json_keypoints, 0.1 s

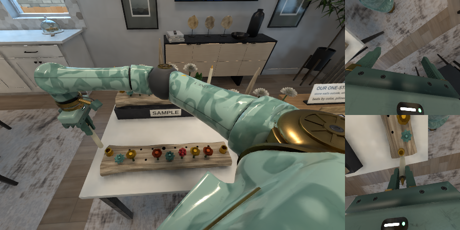R 552 -49 215, 0 0 -100, -77 64 0, 16. L 326 423 309, 0 0 -100, 0 100 0, 110. Base. Head -43 44. Camera 106 -56 605, 52 -49 -70, -68 -73 0
{"right": {"points": [552.1, -49.4, 334.6, 566.1, -60.9, 214.7, 538.4, -37.9, 214.6]}, "left": {"points": [326.5, 423.6, 429.1, 326.2, 488.4, 309.1, 326.3, 358.4, 309.2]}, "base": [0.0, 0.0, 0.000], "head": [-0.753, 0.773]}

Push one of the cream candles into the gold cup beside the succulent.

{"right": {"points": [550.4, -53.0, 332.2, 562.9, -63.1, 212.2, 538.3, -42.7, 212.2]}, "left": {"points": [326.4, 424.0, 429.0, 326.0, 488.8, 308.9, 326.1, 358.8, 309.1]}, "head": [-0.752, 0.773]}
